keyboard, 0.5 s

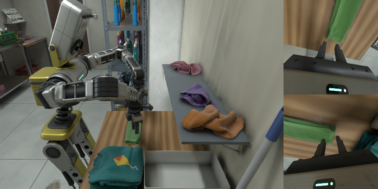R -41 638 844, 0 100 2, 38 1 -93, 34. L -25 620 1088, -1 100 -7, -100 -2 -4, 28. Base. Camera 1559, 0 45 89, 100 1 0

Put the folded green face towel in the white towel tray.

R> a9 r1 k1 e7 z3 L> a11 r13 w2 k1 q1 l1 z3
